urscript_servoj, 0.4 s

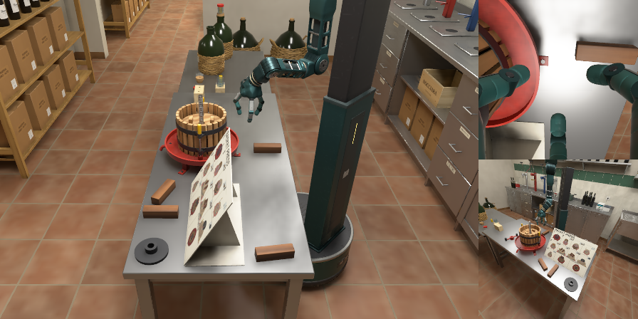R joints -81 -10 115 -38 -84 -120, 197 263 190, 5 2 -100, -95 -31 -6, 66, tips 0 -41 152, 36 21 152, -35 20 152. Torso joints 829. Base. Camera -793 1388 982, 56 -61 -57, -72 -69 2
servoj([-1.4144, -0.1692, 2.0056, -0.6622, -1.4580, -2.0913])
rq_move(142)
set_thumb([0.000, -0.041, 0.152])
set_index([0.036, 0.021, 0.152])
set_middle([-0.035, 0.020, 0.152])
set_torso([0.829])
set_base([0.000, 0.000, 0.0000])

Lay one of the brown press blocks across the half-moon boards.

servoj([-1.5933, -0.3239, 1.8663, -0.7100, -1.4022, -1.7355])
set_base([0.000, 0.000, -0.0002])
